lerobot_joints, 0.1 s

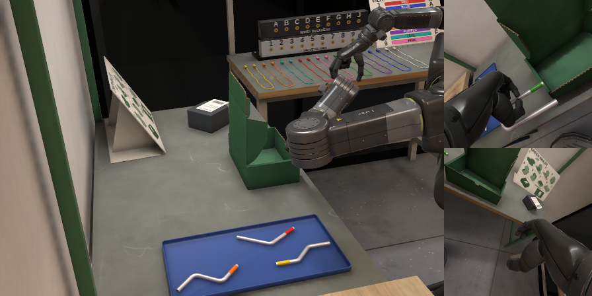R joints 62 98 -53 131 88 -58 17, 351 -346 1050, 0 0 -100, 94 35 0, 60, tips 15 9 124, 23 84 125, 7 84 125, -10 40 66, -21 39 60. L joints 81 34 -88 130 49 -114 120, 383 130 968, 1 0 -100, -84 -54 -1, 0, tips 18 -34 106, 19 -53 108, 6 -45 62, -10 -43 55, -22 -42 51. Torso joints 320. Base. Camera 38 1392 1646, 38 -81 -44, -92 -40 -6
{"right_j1.pos": 61.9, "right_j2.pos": 97.9, "right_j3.pos": -52.9, "right_j4.pos": 130.8, "right_j5.pos": 87.9, "right_j6.pos": -57.5, "right_j7.pos": 16.8, "right_grip.pos": 63, "right_thumb_x.pos": 15.1, "right_thumb_y.pos": 8.9, "right_thumb_z.pos": 124.5, "right_index_x.pos": 23.4, "right_index_y.pos": 84.5, "right_index_z.pos": 125.2, "right_middle_x.pos": 6.5, "right_middle_y.pos": 83.9, "right_middle_z.pos": 124.9, "right_ring_x.pos": -9.7, "right_ring_y.pos": 39.9, "right_ring_z.pos": 65.9, "right_little_x.pos": -21.0, "right_little_y.pos": 39.2, "right_little_z.pos": 59.8, "left_j1.pos": 80.7, "left_j2.pos": 34.1, "left_j3.pos": -87.5, "left_j4.pos": 130.1, "left_j5.pos": 49.2, "left_j6.pos": -114.3, "left_j7.pos": 120.5, "left_grip.pos": 0, "left_thumb_x.pos": 18.1, "left_thumb_y.pos": -34.5, "left_thumb_z.pos": 106.2, "left_index_x.pos": 19.0, "left_index_y.pos": -52.8, "left_index_z.pos": 108.1, "left_middle_x.pos": 6.5, "left_middle_y.pos": -45.2, "left_middle_z.pos": 62.3, "left_ring_x.pos": -9.9, "left_ring_y.pos": -43.4, "left_ring_z.pos": 55.4, "left_little_x.pos": -22.0, "left_little_y.pos": -42.2, "left_little_z.pos": 50.7, "t1.pos": 319.8, "forward.pos": 0.0, "left.pos": 0.0, "turn_left.pos": 0.0}

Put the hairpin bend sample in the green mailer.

{"right_j1.pos": 62.0, "right_j2.pos": 97.9, "right_j3.pos": -52.8, "right_j4.pos": 130.7, "right_j5.pos": 88.2, "right_j6.pos": -57.7, "right_j7.pos": 16.8, "right_grip.pos": 63, "right_thumb_x.pos": 14.9, "right_thumb_y.pos": 8.4, "right_thumb_z.pos": 124.4, "right_index_x.pos": 23.6, "right_index_y.pos": 85.0, "right_index_z.pos": 125.0, "right_middle_x.pos": 6.5, "right_middle_y.pos": 83.8, "right_middle_z.pos": 124.7, "right_ring_x.pos": -9.8, "right_ring_y.pos": 40.3, "right_ring_z.pos": 65.7, "right_little_x.pos": -21.3, "right_little_y.pos": 39.6, "right_little_z.pos": 59.1, "left_j1.pos": 89.1, "left_j2.pos": 24.7, "left_j3.pos": -94.8, "left_j4.pos": 119.2, "left_j5.pos": 56.0, "left_j6.pos": -108.7, "left_j7.pos": 125.1, "left_grip.pos": 0, "left_thumb_x.pos": 18.7, "left_thumb_y.pos": -43.7, "left_thumb_z.pos": 100.2, "left_index_x.pos": 22.0, "left_index_y.pos": -39.9, "left_index_z.pos": 98.3, "left_middle_x.pos": 6.5, "left_middle_y.pos": -44.4, "left_middle_z.pos": 62.9, "left_ring_x.pos": -10.0, "left_ring_y.pos": -43.7, "left_ring_z.pos": 55.3, "left_little_x.pos": -21.6, "left_little_y.pos": -42.2, "left_little_z.pos": 50.7, "t1.pos": 318.6, "forward.pos": 0.1, "left.pos": -0.1, "turn_left.pos": 0.0}
